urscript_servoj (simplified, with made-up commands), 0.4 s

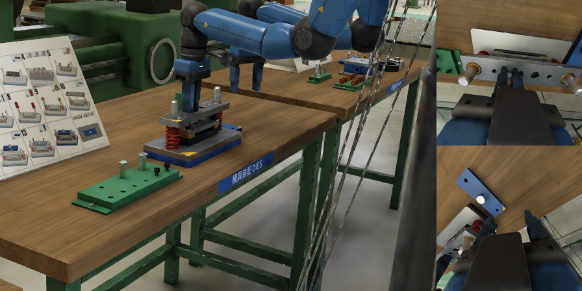R joints 4 -7 111 0 -105 46, 387 -236 130, -1 0 -100, -77 -64 1, 65. L joints -26 17 80 0 -98 1, 497 16 121, 0 0 -100, -42 -91 0, 13. Torso joints 830. Base. Camera 204 1577 529, 13 -94 -30, -99 -16 7
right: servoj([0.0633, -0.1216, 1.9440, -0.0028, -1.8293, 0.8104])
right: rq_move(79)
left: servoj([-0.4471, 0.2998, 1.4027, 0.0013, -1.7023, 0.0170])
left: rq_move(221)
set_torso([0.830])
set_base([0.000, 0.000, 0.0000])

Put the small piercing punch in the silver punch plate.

left: servoj([-0.4471, 0.2998, 1.3989, 0.0011, -1.6980, 0.0169])
left: rq_move(194)
